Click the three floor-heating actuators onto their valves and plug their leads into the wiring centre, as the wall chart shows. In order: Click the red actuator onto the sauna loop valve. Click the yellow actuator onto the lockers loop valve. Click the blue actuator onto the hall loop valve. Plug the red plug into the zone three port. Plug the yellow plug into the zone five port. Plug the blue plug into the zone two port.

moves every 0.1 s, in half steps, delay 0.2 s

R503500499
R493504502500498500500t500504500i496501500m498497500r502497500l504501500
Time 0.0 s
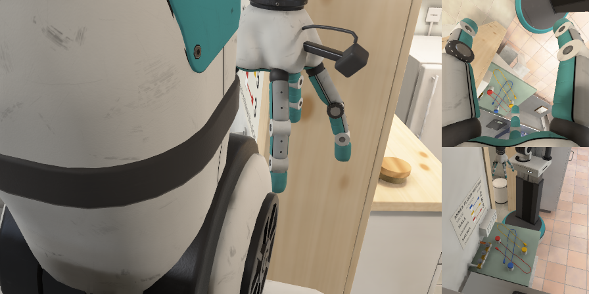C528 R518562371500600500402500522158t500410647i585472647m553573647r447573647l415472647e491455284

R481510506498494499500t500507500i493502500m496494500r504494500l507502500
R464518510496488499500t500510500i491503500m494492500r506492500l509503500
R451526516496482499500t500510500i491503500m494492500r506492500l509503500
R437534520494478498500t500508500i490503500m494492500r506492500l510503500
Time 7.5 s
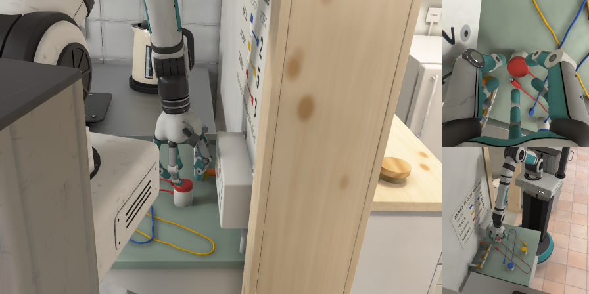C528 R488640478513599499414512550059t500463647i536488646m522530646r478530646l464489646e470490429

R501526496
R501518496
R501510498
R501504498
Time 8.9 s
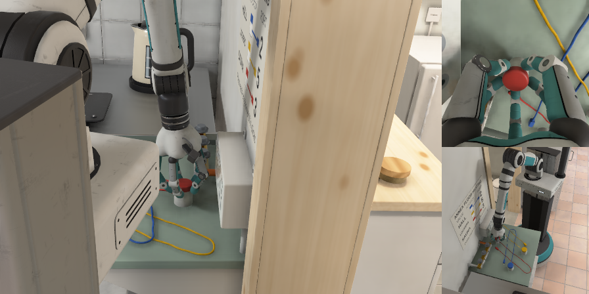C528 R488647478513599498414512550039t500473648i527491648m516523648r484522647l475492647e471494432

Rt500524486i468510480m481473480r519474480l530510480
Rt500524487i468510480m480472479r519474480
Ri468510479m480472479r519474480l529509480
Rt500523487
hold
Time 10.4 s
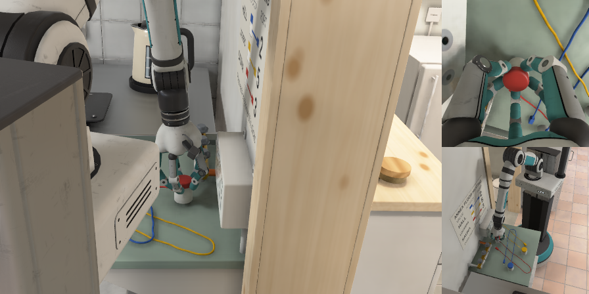C528 R488643478513599498414512550035t500475646i525492646m516522646r485521646l477493646e470490429

R488422538498510499500t500530481i460513469m475465468r524467470l537512471
R493432559498518499500t500531480i458514467m474464466r525466468l539512469
R508444571498522499500
R529456566500524500500
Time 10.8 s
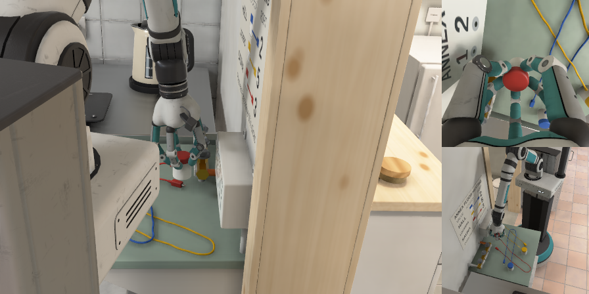C528 R486627484513599497417513555035t500476646i525492646m515522646r485521646l477493646e467484425

R545466552502524501500
R546474538502522501500
R538478529502518501500
R527484520502512501500
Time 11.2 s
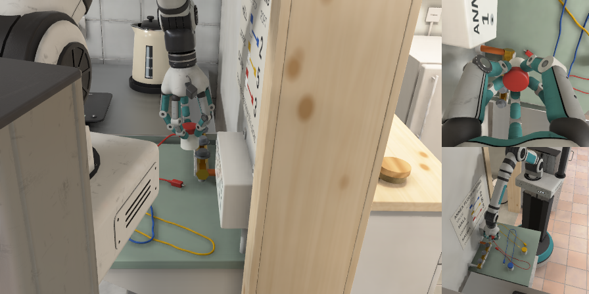C528 R493618498512599495429513569035t500476646i525492646m515522646r485521646l477493646e470488427

R519488513502506501500
hold
R504498499
hold
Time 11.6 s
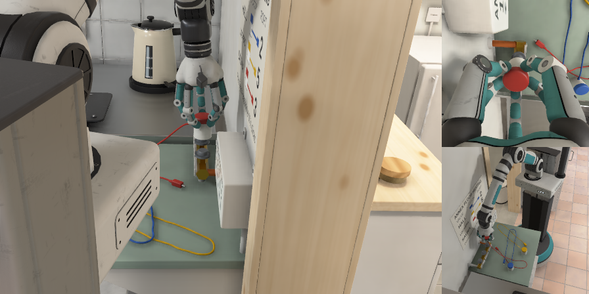C528 R498616502511599494434512574035t500476646i525492646m515522646r485521646l477493646e472489428

hold
R501514498
R500530500
R500536500500502500500
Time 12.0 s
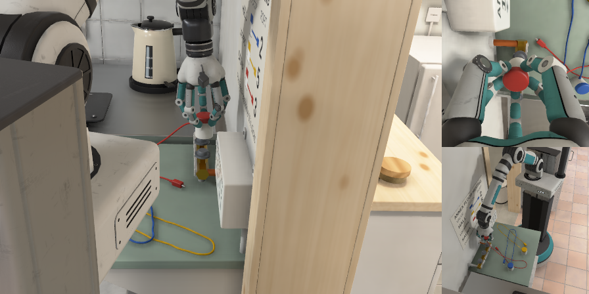C528 R498617502511599495434512574035t500476646i525492646m515522646r485521646l477493646e473490429

R501534498
R501528496
R501522496m475463466r526466468l539513469
R501518498
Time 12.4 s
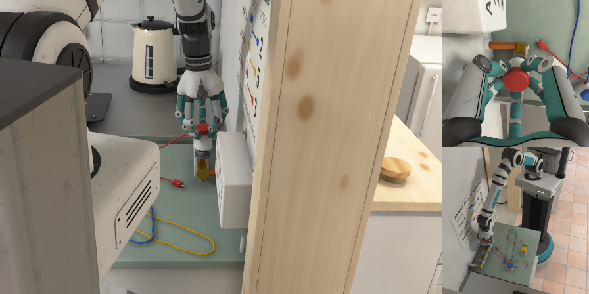C528 R498625502511599494435512575035t500476646i525492646m515522646r485521646l477493646e473495432

R501516498
R501514498
R501516496
R501522498
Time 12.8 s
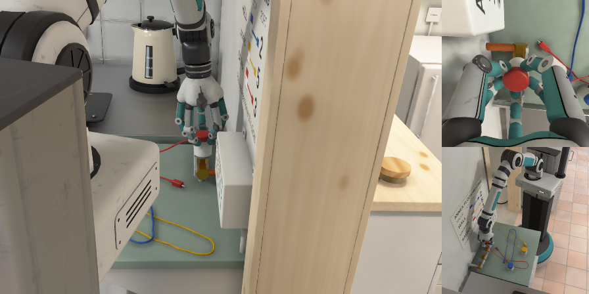C528 R498628502512599494435512575035t500476646i525492646m515522646r486521646l477493646e473497433

R501526498t500532479i459513467m474465467r525466468l539512468
R501526498
hold
R501516498
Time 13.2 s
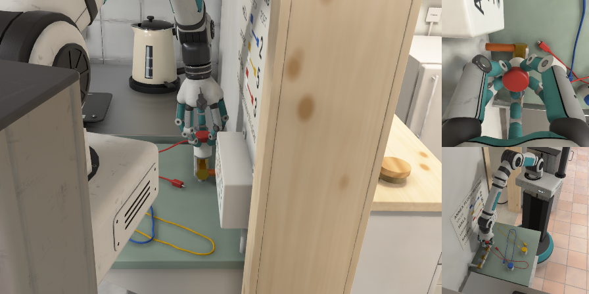C528 R498628502512599495435512575034t500475646i525492646m515521646r486520645l477492645e474498433

R501506498
R501498498
R501492498
R501490498
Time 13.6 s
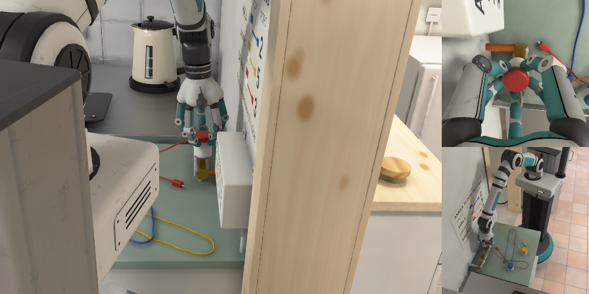C528 R498628502511599494435512575034t500475646i525492646m515521646r486520646l477492646e474497433

hold
hold
R501494498
R501498498t500525485i467511478m480471478r520472478l532510478
Rt500509496i487504494m492489494r508489494l512504494
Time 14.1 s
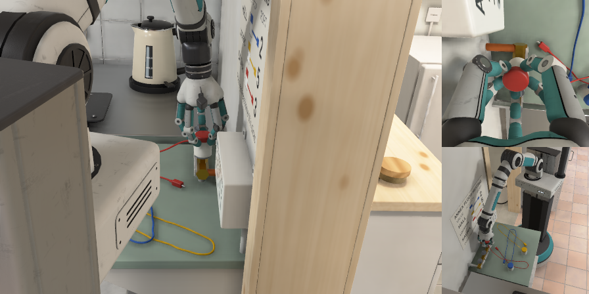C528 R498628502511599494435512575034t500476646i525492646m515521646r485520646l477493646e473496433

Rt500499500i500500501m499500500r500500501l500500501
Ri500500499m500501500r500501500l499500500
Ri500500499r500500499
Rt500500499i500500499m500500499r500500499l500500499
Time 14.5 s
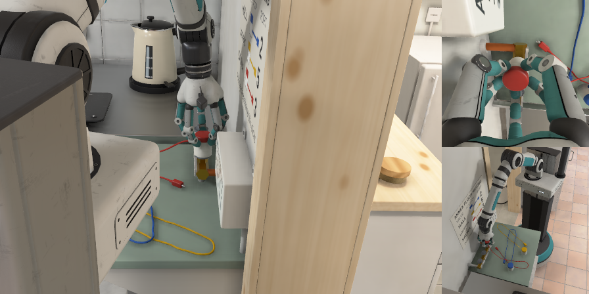C528 R498628502511599494435512575039t500473647i527491647m517523647r484522647l475492647e473496433

Rt500498499i501500499m501502499r499502499l498500499
Rt500496499i503499499m502503499r498503499l497499499
Ri503499500r498503500
Rt500498500i502500500m501501500r499502500l497499500
Rt500499501m500500501r499501501l498499501
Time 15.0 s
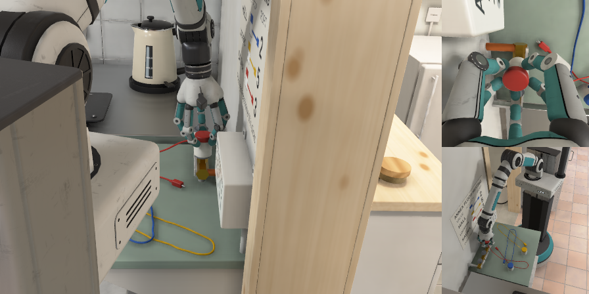C528 R498628502511599494435512575045t500469646i530490646m518526646r483524645l473491645e473497433

Ri500500501l498499501
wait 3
R501486498t500496500i503499500m502503500r498503500l496499500
R501472498t500494500i506498500m504505500r496505500l494498500
R499452496
